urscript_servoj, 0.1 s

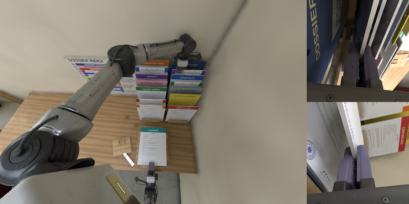R joints -29 -4 -20 63 -30 52 -85, 162 19 63, 77 63 -1, 0 1 100, 4. L joints 85 27 -87 55 87 -89 -22, 683 248 462, -3 -2 -100, -77 -64 3, 4. Torso joints 601. Base. Head 42 62. Camera 208 43 951, 35 31 -88, 67 -74 0
servoj([-0.5088, -0.0742, -0.3441, 1.0953, -0.5195, 0.9043, -1.4830]) # right
rq_move(245) # right
servoj([1.4798, 0.4738, -1.5149, 0.9652, 1.5269, -1.5521, -0.3924]) # left
rq_move(245) # left
set_torso([0.601])
set_base([0.000, 0.000, 0.0000])
set_head([0.7317, 1.0813])

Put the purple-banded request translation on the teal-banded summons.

servoj([-0.5068, -0.0760, -0.3438, 1.0949, -0.5231, 0.8853, -1.4817]) # right
rq_move(255) # right
servoj([1.5024, 0.4786, -1.5070, 0.9791, 1.5249, -1.5760, -0.3832]) # left
rq_move(254) # left
set_base([0.000, 0.000, 0.0001])
